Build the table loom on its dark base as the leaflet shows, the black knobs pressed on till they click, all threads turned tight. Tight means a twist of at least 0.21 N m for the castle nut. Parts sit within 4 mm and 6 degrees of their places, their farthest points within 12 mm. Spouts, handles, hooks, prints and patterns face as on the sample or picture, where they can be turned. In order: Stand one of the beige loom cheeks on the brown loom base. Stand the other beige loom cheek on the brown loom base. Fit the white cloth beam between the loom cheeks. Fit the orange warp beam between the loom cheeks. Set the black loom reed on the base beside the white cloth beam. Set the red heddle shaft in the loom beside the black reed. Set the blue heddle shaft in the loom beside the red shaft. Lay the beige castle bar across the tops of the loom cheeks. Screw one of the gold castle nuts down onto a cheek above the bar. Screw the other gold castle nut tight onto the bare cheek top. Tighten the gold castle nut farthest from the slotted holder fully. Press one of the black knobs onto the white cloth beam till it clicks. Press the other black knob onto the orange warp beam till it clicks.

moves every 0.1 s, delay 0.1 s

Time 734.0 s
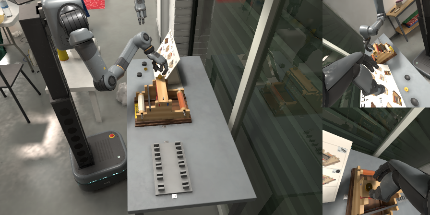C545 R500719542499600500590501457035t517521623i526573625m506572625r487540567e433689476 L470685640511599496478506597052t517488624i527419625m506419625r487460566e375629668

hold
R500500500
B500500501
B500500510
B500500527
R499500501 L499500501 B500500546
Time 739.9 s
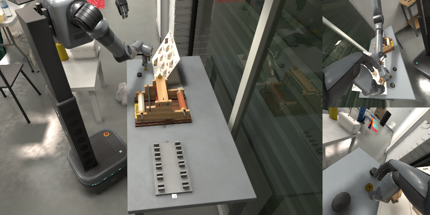C545 R473770631500600500490500599043t516517623i526576625m506576625r487540567e449682533 L436685663511599499451506587052t517488624i527419625m506419625r487460566e337629663

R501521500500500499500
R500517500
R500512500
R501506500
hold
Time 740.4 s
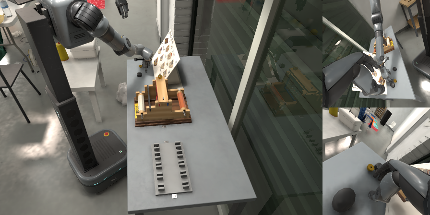C545 R473778631501600500490500599042t516517623i526575625m506576625r487540567e447678543 L436685663511599499451506587052t517488624i527419625m506419625r487460566e337629663

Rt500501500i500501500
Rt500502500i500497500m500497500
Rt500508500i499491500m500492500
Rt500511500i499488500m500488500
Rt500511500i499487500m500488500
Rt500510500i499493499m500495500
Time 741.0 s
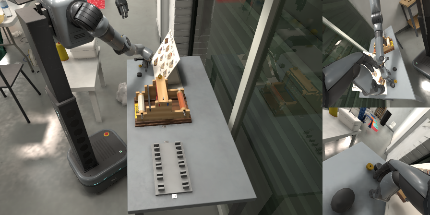C545 R473778632501600500490500599029t517523623i526569625m506569625r487540567e447677544 L436685663511599499451506587052t517488624i527419625m506419625r487460566e337629663

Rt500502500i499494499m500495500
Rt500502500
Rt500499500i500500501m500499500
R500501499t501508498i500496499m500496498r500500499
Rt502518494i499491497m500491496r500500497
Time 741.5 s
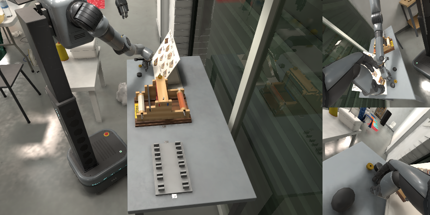C545 R474778631501600500490500599013t517531623i525560625m506560625r487540567e447677544 L436685663511599499451506587052t517488624i527419625m506419625r487460566e337629663

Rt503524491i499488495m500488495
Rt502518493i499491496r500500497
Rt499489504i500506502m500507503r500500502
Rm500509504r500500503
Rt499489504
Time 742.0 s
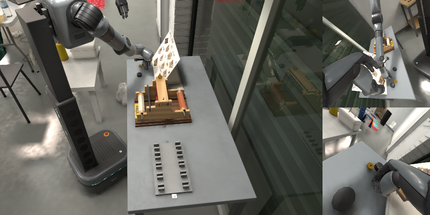C545 R474779631501600500490500600000t518544620i524556623m506552622r487540564e447677544 L436685663511599499451506587052t517488624i527419625m506419625r487460566e337629663

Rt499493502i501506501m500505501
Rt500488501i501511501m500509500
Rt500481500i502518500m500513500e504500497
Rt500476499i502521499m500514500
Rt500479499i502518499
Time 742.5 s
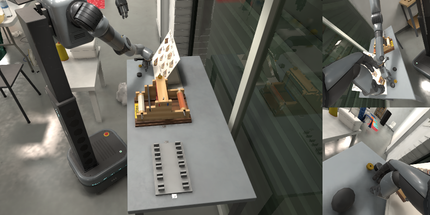C545 R473778631501600500490500600025t517527623i525569625m506567625r487540567e448677543 L436685663511599499451506587052t517488624i527419625m506419625r487460566e337629663

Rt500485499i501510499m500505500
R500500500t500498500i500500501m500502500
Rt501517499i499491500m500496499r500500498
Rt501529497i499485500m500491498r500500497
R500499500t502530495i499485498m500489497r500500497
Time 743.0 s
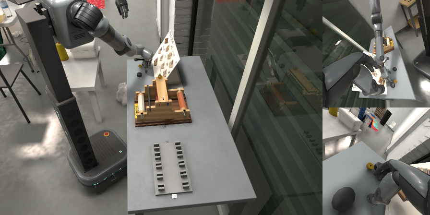C545 R474779631501600500490500600050t517512623i527582624m506575624r487540566e448677543 L436685663511599499451506587052t517488624i527419625m506419625r487460566e337629663

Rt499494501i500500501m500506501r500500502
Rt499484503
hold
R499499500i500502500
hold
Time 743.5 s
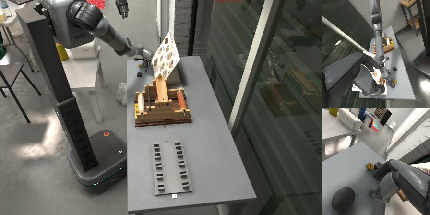C545 R474778631501600500490500600041t517519623i526576625m506576624r487540567e448677542 L436685663511599499451506587052t517488624i527419625m506419625r487460566e337629663

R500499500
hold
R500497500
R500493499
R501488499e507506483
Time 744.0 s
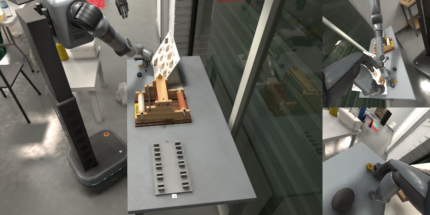C545 R473778631501600500490500600044t517516623i526577625m506577624r487540567e448678541 L436685663511599499451506587052t517488624i527419625m506419625r487460566e337629663

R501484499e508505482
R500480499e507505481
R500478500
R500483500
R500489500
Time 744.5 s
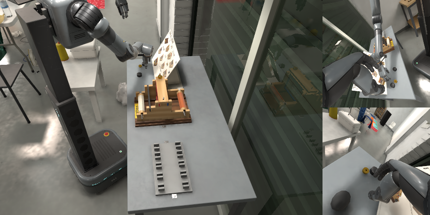C545 R473768631501600500490500600044t517516623i526577625m506577624r487540567e452681532 L436685663511599499451506587052t517488624i527419625m506419625r487460566e337629663

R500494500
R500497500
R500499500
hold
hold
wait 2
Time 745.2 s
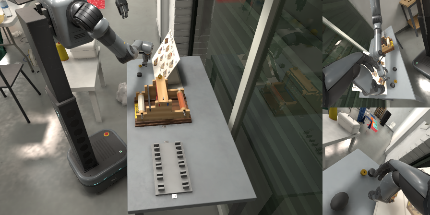C545 R474765631501600500490500600044t517516623i526577625m506577624r487540567e453682529 L436685663511599499451506587052t517488624i527419625m506419625r487460566e337629663

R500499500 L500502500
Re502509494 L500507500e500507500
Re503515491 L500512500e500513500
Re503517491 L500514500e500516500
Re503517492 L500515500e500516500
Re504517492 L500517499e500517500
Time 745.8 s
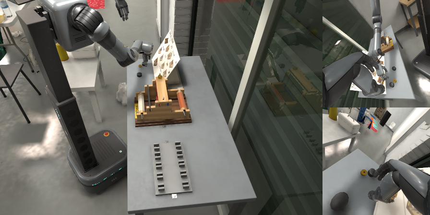C545 R473765631501600500490500600044t517516623i526577625m506577624r487540567e454687527 L436690663511599499451506587052t517488624i527419625m506419625r487460566e337634663

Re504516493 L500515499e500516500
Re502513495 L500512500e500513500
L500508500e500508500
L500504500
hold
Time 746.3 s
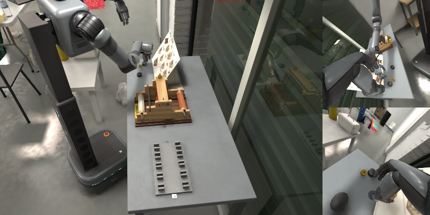C545 R473765631501600500490500600044t517516623i526577625m506577624r487540567e455695524 L436697663511599499451506587052t517488624i527419625m506419625r487460566e337642663

hold
hold
R493501506500496500500 L496504505
R486501512501491500500 L491508512
R480500518501488500500 L483514522
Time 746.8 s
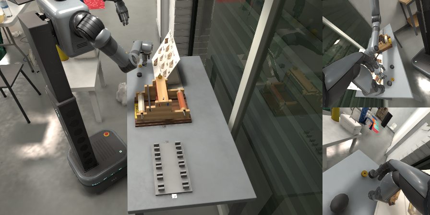C545 R471765633501600500486500599044t517516623i526577625m506577624r487540567e455694525 L435699665511599499451506587052t517488624i527419625m506419625r487460566e337642663

R477500520500486500500 L477519530
R480500517500487500500 L474522534
R485500513500490500500 L474523535
R491500508500494500500 L474523534500500500500
R497500503 L474522533
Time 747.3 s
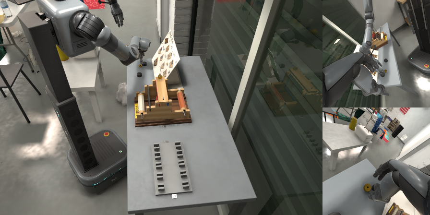C545 R461765642501600501464500593044t517516623i526577625m506577624r487540567e455690536 L422710682511599499451506587052t517488624i527419625m506419625r487460566e334644662

L475521533e504506500
L476521531e506506500
L482516524e505506499
L489510515e505504500
L495504507501500500500
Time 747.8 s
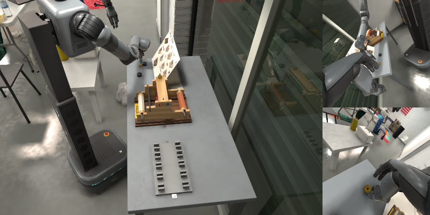C545 R461765642501600501464500593044t517516623i526577625m506577624r487540567e455690537 L410721698511599499451506587052t517488624i527419625m506419625r487460566e336649662

hold
hold
L500500499500500500500
Rt500501500i500499500 L499500500
R500503500m500499500
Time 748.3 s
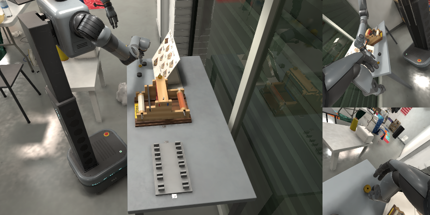C545 R461765642501600501464499593044t517516623i526577625m506577624r487540567e455690537 L409721699511599499451506587052t517488624i527419625m506419625r487460566e337649662

R500508500
R500513499500499500500
R501518499
R501521499
R501521499499500500500
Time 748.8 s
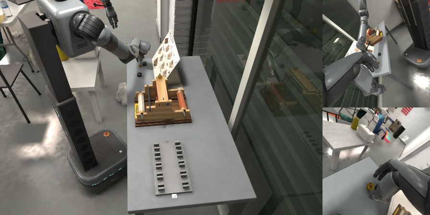C545 R462772642501600501463500593042t517517623i526576625m506576624r487540567e453689540 L409721699511599499451506587052t517488624i527419625m506419625r487460566e337649662

R500516500
R500511500
hold
R500501500
hold
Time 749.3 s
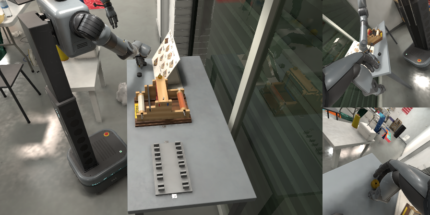C545 R462778642500600500463500593042t517517623i526576625m506576624r487540567e450686547 L409721699511599499451506587052t517488624i527419625m506419625r487460566e337649662

Rt500505500i499494500m500495500
Rt500511500i499488500m500490500
Rt500511500i499487499m500489500
Rt500510500i499494499m500489500
Rt500502500i500497500m500496500
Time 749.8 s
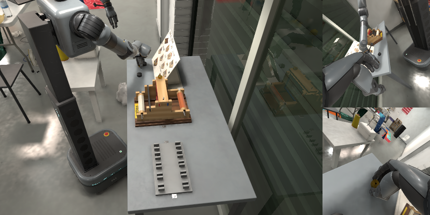C545 R462778642501600500463500593023t517526624i525565625m506566624r487540567e450686547 L409721699511599499451506587052t517488624i527419625m506419625r487460566e337649662

Rt500499500i500499500m500501500
Rt501509497i500494498m500497498r500500499
Rt502519494i499490497m500492496r500500497
Rt502522493i499490497m500490496
Rt502516496i499492498m500492498r500500497
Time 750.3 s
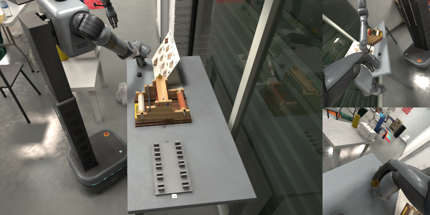C545 R462779642501600500463500593019t517528623i525564624m506564624r487540565e450686547 L409721699511599499451506587052t517488624i527419625m506419625r487460566e337649662

Rr500500497
Rt502515496m500492497r500500497
Rr500500497
hold
Rr500501497
